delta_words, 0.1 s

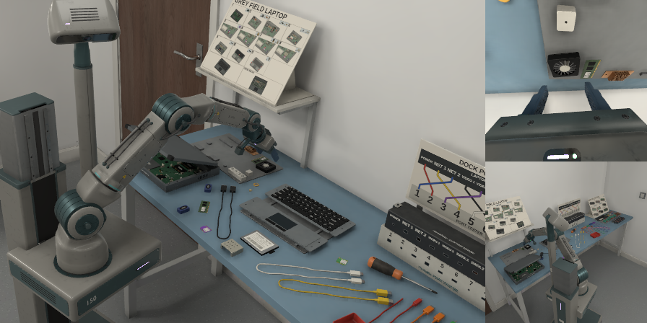R 170 949 1789, 40 80 45, -74 -1 68, 66. Base. Camera 1013, 4 48 87, 100 -8 0

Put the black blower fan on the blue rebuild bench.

R left 1 down 8
